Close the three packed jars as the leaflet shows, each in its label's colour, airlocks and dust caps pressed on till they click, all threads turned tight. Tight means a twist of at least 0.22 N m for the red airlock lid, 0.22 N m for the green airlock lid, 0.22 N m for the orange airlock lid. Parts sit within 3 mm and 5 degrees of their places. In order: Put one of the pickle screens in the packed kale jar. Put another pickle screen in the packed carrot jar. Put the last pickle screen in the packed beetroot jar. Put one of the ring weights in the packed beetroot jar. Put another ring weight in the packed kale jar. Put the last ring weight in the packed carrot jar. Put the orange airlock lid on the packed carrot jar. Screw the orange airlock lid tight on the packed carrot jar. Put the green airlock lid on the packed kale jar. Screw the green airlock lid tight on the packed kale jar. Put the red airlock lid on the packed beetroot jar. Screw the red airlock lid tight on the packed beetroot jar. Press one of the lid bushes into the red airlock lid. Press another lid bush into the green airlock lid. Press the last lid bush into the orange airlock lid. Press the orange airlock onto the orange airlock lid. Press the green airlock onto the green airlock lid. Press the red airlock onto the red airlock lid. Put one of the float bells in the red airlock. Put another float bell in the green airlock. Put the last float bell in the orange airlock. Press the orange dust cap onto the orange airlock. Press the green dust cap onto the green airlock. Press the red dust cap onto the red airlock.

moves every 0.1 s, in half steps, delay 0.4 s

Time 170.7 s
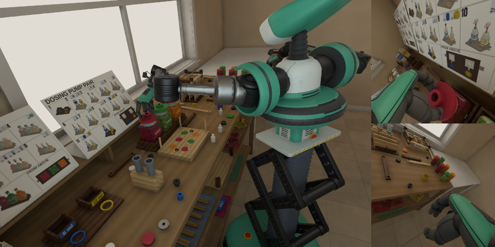C530 R623619589500600499473501596032t516523625i523570626m506570626r490540566l478539560e704591526 L435624500499600500566500575046t515484625i523423625m506423625r490459566l479461560e475570436

Lt500498500i500501500m500502500
L500500500501500498500t500495500i500505500m500505500
Lt500495500m500505500
L498500499t500495500i500505500m500505500
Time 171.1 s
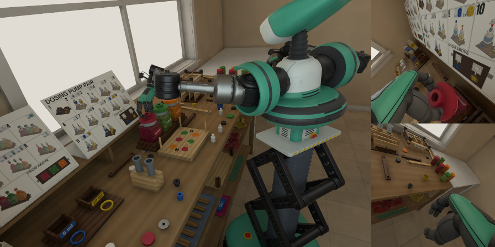C530 R623619589500600500473500596032t516523625i523570626m506570626r490540566l478539560e704591526 L435624500499600500557500582046t515484625i523423625m506423625r490459566l479461560e475569441

Lt500495500i500504500m500505500
L500500500i500504500m500505500
Lt500501500i500504500m500502500
L500500500500502500500t500498499i501500500
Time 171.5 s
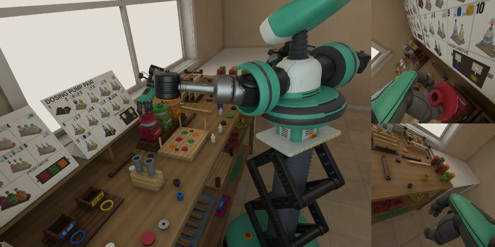C530 R623619589500600499473501596032t516523625i523570626m506570626r490540566l478539560e704591526 L435624500500600500557500582038t515480625i523427625m506427625r490459566l479461560e475569441

L502500501500520500500t501487497i500504499m500506498r500500499l500500499
L502500501500542500500t502476494i499509498m499511496r500500497l500500497
L500500500500570500500t502470491i498514496m499514494
L500502500501590498500t501472491r500500497l501500497
L500502500503600499500i498515496m500515495r500500497l501499497
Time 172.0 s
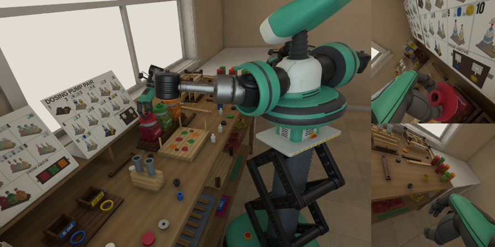C530 R623619589500600499473501596032t516523625i523570626m506570626r490540566l478539560e704591526 L435624500500600500557500582034t515479625i524430625m506430626r490459566l479461560e475569441

L500502500503602499500m500514495
L502502501503602499500r500500497l500500498
L502502501503602499500t501472491r500500497l500500498
L502502501503602499500
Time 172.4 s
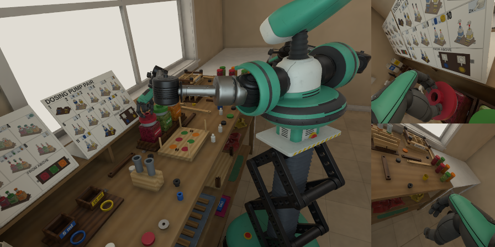C530 R623619589500600499473501596032t516523625i523570626m506570626r490540566l478539560e704591526 L435624500500600499588500548030t516476624i524430625m505431625r490459563l479461557e475571429

L503502503502602501500e522528446
L503502503502602501500r499499498l500499499
L502500501503602499500
L502500501501602498500
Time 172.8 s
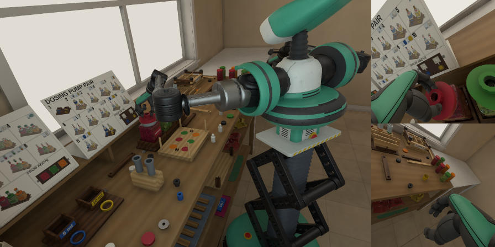C530 R623619589500600499473501596032t516523625i523570626m506570626r490540566l478539560e704591526 L435624500501600500597499477030t516476624i523430625m505431625r491460559l479460554e478577411

L501500503501602498500r500499499l500499499
L501500503503602499500
L500500500503602499500
Re500500500 L502500501502604501500e477466579
